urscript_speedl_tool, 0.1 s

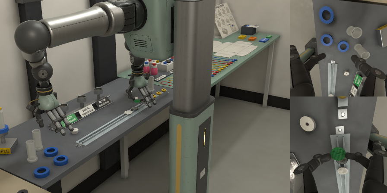R -46 765 1824, -1 100 -1, 83 1 -55, 33, tips 0 -27 129, 23 90 139, 0 23 130, -23 90 139. L -387 669 1335, 0 100 0, -84 0 54, 66, tips 0 42 141, 23 -103 129, 0 -41 142, -23 -100 132. Base. Camera 806, 0 38 93, 100 1 0

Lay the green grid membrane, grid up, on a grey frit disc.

speedl(in_tool([-0.172, -0.109, -0.088, 0.00, 0.00, 0.00]), a=5) # right
rq_move(218) # right
set_thumb([0.000, 0.000, 0.000]) # right
set_index([0.000, -0.057, 0.027]) # right
set_middle([0.000, 0.000, 0.000]) # right
set_ring([0.000, -0.057, 0.027]) # right
speedl(in_tool([0.000, 0.000, 0.000, 0.00, 0.00, 0.00]), a=5) # left
rq_move(121) # left
set_thumb([0.000, 0.000, 0.000]) # left
set_index([0.000, 0.000, 0.000]) # left
set_middle([0.000, 0.000, 0.000]) # left
set_ring([0.000, 0.000, 0.000]) # left
set_base([0.000, 0.000, 0.00])
